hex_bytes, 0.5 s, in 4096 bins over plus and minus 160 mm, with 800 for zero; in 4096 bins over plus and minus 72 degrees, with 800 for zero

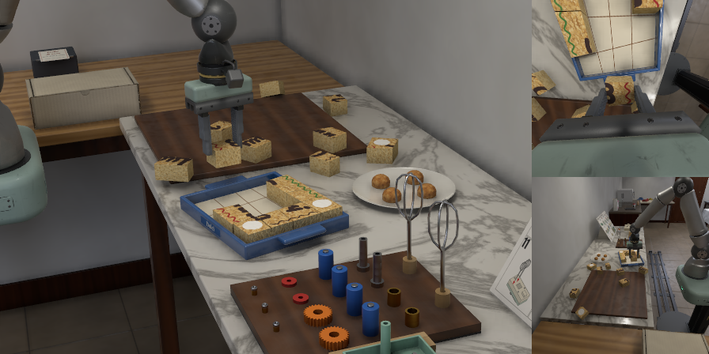R -102 543 1462, 0 100 0, -89 0 -47, 48. Base. Camera 1441, -2 38 92, 100 5 0

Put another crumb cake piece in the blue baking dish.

C5BA6F86A8027FC7F3930800800800
